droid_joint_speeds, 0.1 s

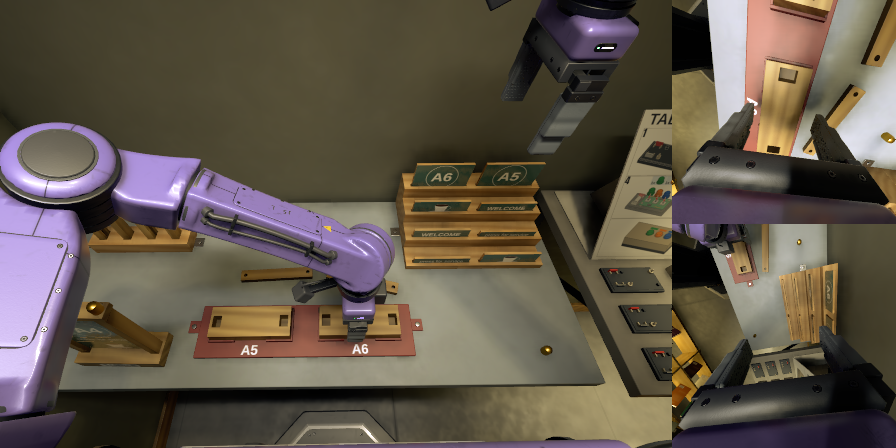R joints 156 42 44 96 96 115 -92, 466 -248 400, 0 0 -100, 100 0 0, 94. L joints 101 9 65 110 -65 -77 29, 344 -39 58, 0 0 -100, 100 0 0, 80. Torso joints 729. Head -1 54. Camera 123 -2 655, 58 -1 -81, -2 -100 0

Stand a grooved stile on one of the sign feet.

[0.00, 0.01, -0.01, 0.00, 0.00, 0.00, -0.01, 0.00, 0.21, 0.70, -0.01, 0.25, 0.19, -0.17, -0.44, 0.14, 0.001, 0.00, 0.00]
